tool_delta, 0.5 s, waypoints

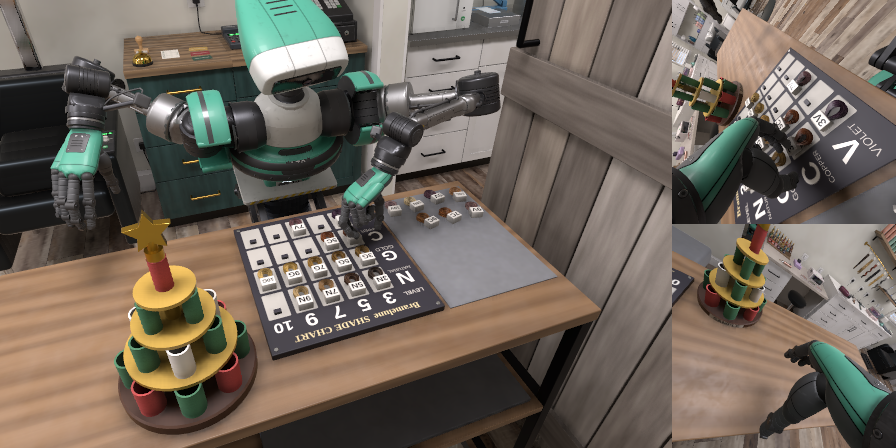R -437 479 708, 0 100 -1, -4 -1 -100, 96, tips 15 -12 123, 21 106 124, 4 106 125, -13 107 122, -28 104 102. L 63 592 786, 18 98 -13, 93 -13 34, 36, tips 15 -21 124, 24 -72 125, 7 -73 125, -10 -41 65, -21 -39 58. Base. Camera 1503, 0 60 80, 100 0 0

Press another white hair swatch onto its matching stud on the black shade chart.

R501500500 L504498522499500500502t500500500i501496501m500500500r500501502l500500501 B500500500
